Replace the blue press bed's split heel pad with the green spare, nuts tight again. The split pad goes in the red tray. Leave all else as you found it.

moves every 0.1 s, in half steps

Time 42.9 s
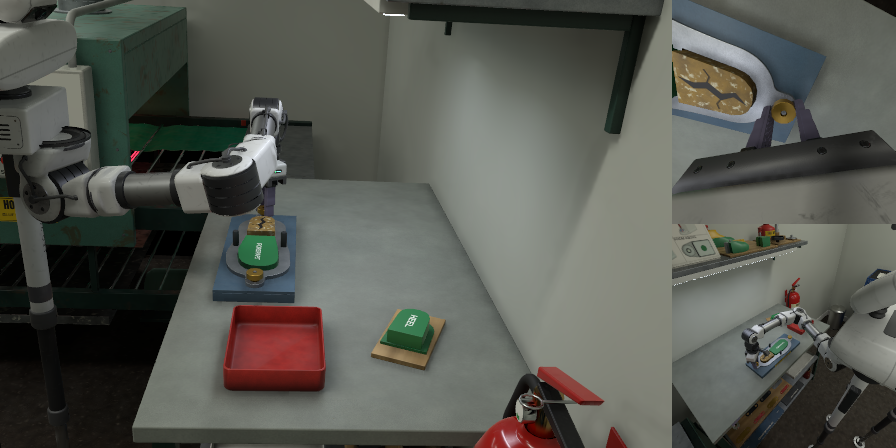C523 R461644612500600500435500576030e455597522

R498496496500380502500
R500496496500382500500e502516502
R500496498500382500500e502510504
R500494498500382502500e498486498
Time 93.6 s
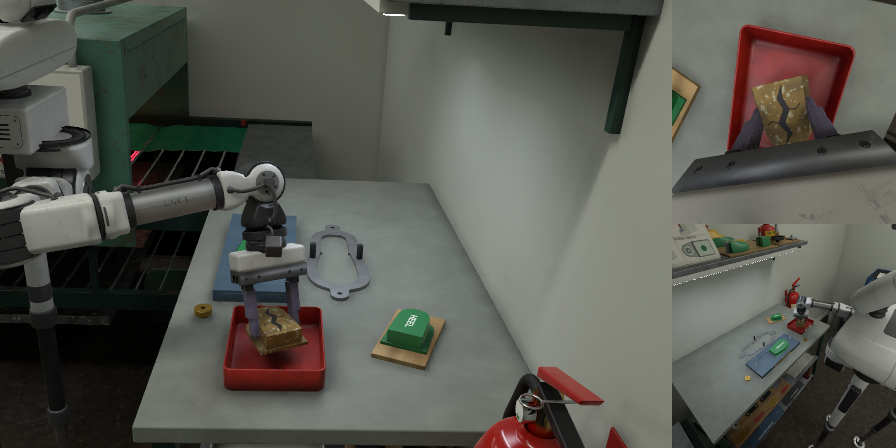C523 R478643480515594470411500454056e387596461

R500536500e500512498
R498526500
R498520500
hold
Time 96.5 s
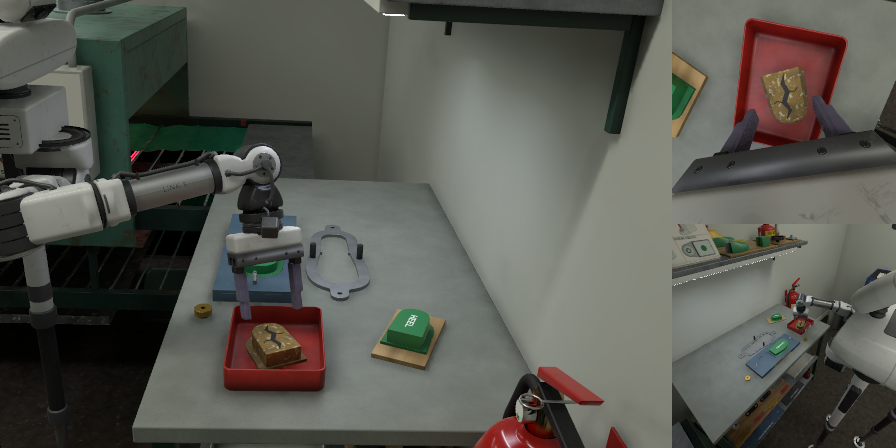C523 R477634485516594472411502454076e387592462

R559468526516520480500
R585482528523528472500
R604490530525532471500e560522512
R611492529526536475500e570518519
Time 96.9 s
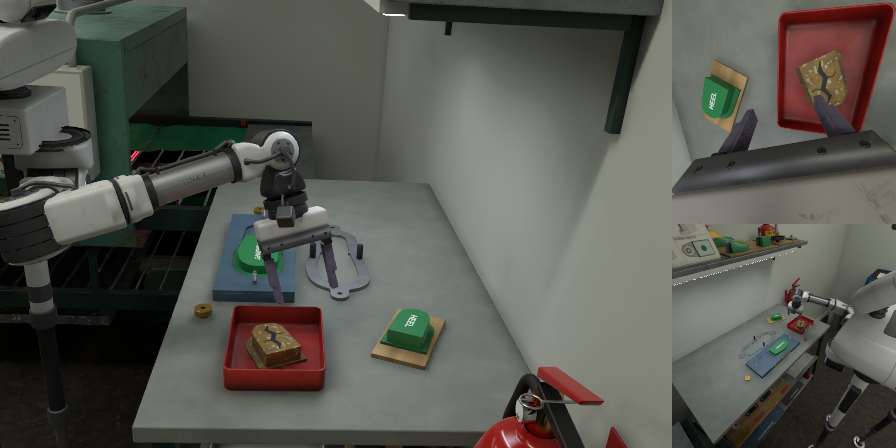C523 R493629490528594482407523473080e396595463

R612496531521538486500e592504535
R609500529514540499500e608492551
R605506528504544516500e629476579
R599508526495546527500
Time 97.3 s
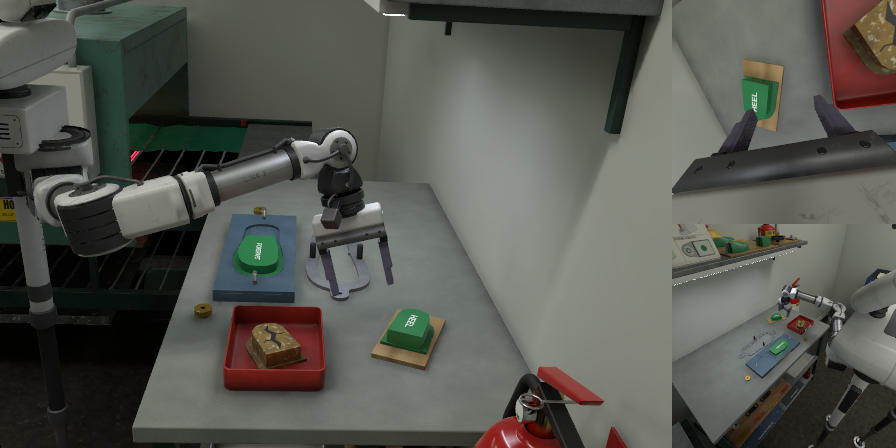C523 R515629496524596484403525503080e418593474

R585508524487540531500
R570506519485534530500
R558508514485530526500
R549514509486526522500
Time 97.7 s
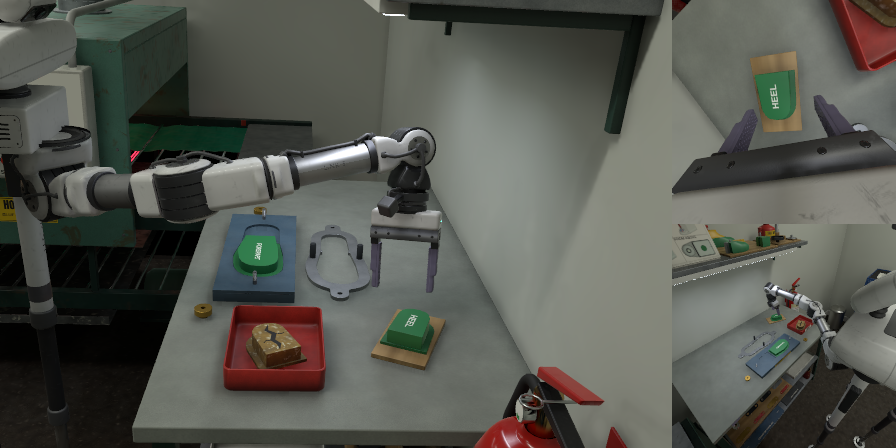C523 R530631501498596473404506527080e444591501

R535522505487518515500
R516528496491510509500
R505528489
R501516492
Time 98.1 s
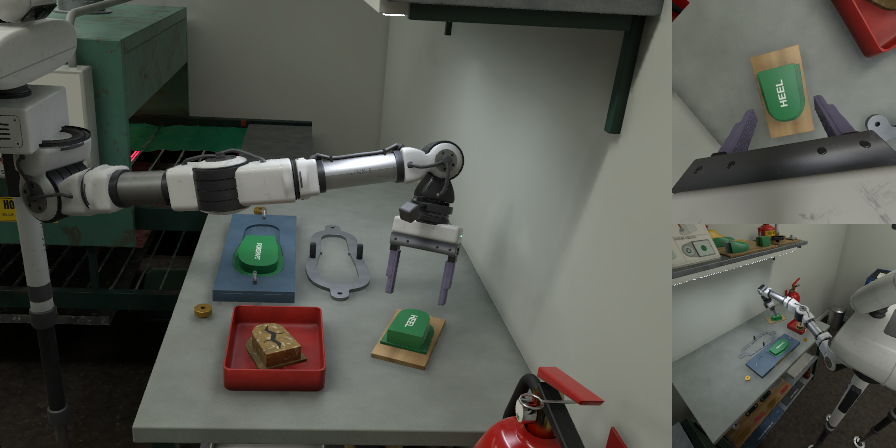C523 R535636501488594469407500536080e453595516

R500506498
hold
hold
R497514490
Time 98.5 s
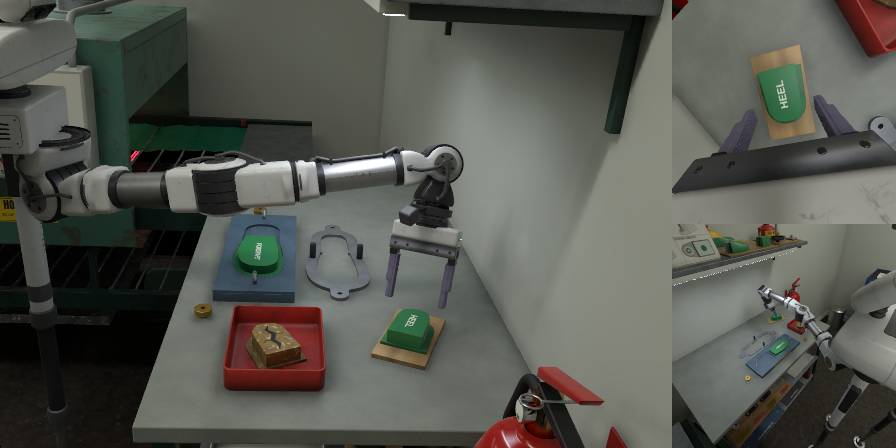C523 R535637500488594468407500536080e452595515

R494530482
R492544479
R494546481500498500500
R494542482
